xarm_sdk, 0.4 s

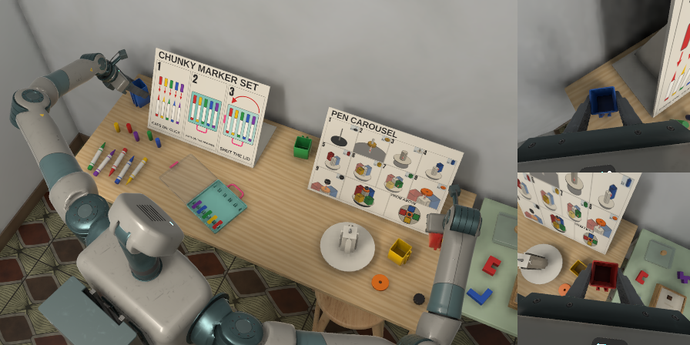R 726 -408 202, 34 21 -92, 53 -85 0, 51. L 612 742 60, 49 -10 -87, -19 -98 0, 51. Base. Camera -186 -591 1775, 39 38 -84, 65 -76 -4
right.set_servo_cartesian([726.1, -407.5, 201.7, -180.0, -23.3, 32.2])
right.set_gripper_position(340)
left.set_servo_cartesian([612.3, 741.6, 59.8, 179.8, -29.9, -10.7])
left.set_gripper_position(341)
base.move(0.0, 0.0, 0.0)

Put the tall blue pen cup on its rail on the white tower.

right.set_servo_cartesian([726.1, -407.5, 202.0, -179.9, -23.4, 32.2])
right.set_gripper_position(274)
left.set_servo_cartesian([605.3, 741.4, 100.3, 179.9, -29.9, -10.7])
left.set_gripper_position(275)
base.move(0.1, 0.0, 0.0)
